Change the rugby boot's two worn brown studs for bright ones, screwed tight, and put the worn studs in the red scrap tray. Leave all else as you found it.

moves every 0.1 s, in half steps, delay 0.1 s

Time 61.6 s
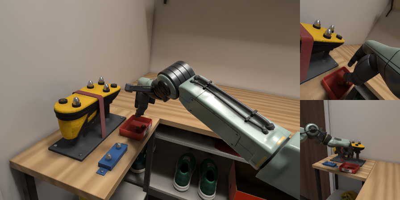C523 R500572395477593530487466593012t519535648i520578650m508554579r487550572e577543287

Rm500500505r500499506
Rm500501504
Rm500500503r500500502
Ri500501500m500500502
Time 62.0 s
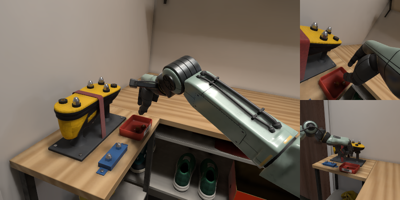C523 R502570394477593530487467593012t519534648i520578650m508554586r487548579e579544286

Rt500495501i499507501m500500502
Rt500481503i499522503m500500502
Rt500465502i499535501
Rt500461498i500536497
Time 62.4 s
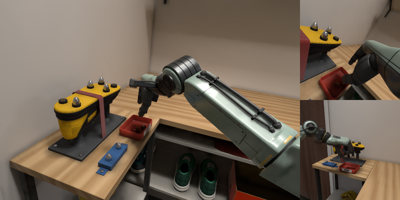C523 R502570394477593530487467593033t519522651i519595653m508553589r487548579e579544286

Rt500472496i500523496
hold
Ri500503499
hold
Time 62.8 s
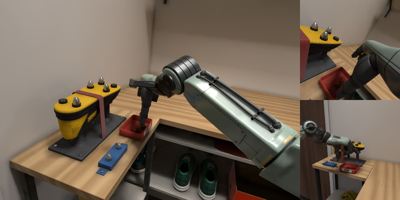C523 R502570394477593530487467593081t519488648i519623649m508553589r487548579e579544286

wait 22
R499498494500498498500t500508501i500497501
R496498488500496498500t500511501i500493501
R494498483500494498500t500513501i500490501
R495500478499490496500t500511500i500490500
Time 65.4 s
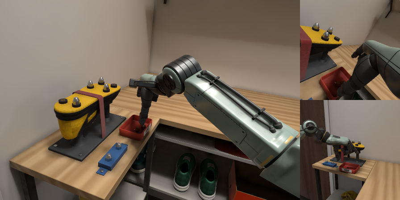C523 R502569394478593530486467593076t519492648i519622650m508553589r487548579e579544285

R494498475499488494500t500511500i500491500
R492498473497488494500t500509499i500491500
R487498467497486494500t500509494i500490496
R485500464499482494500t501511487i500490490
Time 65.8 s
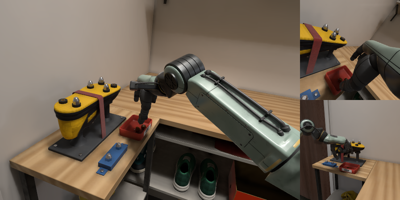C523 R500569388479594527476468592052t519508648i519606650m508553589r487548579e580544283

R485504464497482494500t502510484i502490485
R485506464495482493500t501506488i502491485
R483508468493482491500t501506493i502492491
R482512472488484487500t501508496i502491496
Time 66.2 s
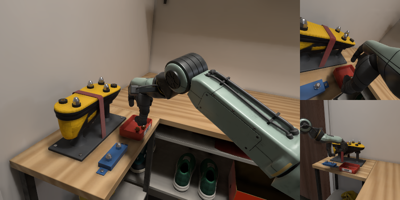C523 R497570379481595523463471588031t521521632i521591634m508553589r487548579e581545281

R480514474488484486500t501509498i501491499
R480518474488484487500t500507500i500495500
R481518476488484487500t500505500i500497500
R483518478488484487500t500501500
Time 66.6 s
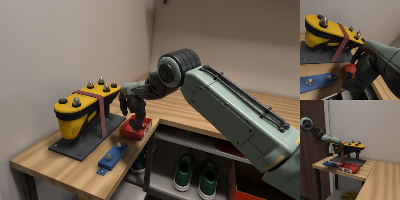C523 R493573373488598513449483585017t522531629i523581630m508553589r487548579e578544284

R483520480486484488500t500500499
R483522482488486487500t500497500i500499500
R486528484490490489500t501501499i501496499m500499499r500500499
R488530486493492495500t500501500i500499500m500500501r500500501
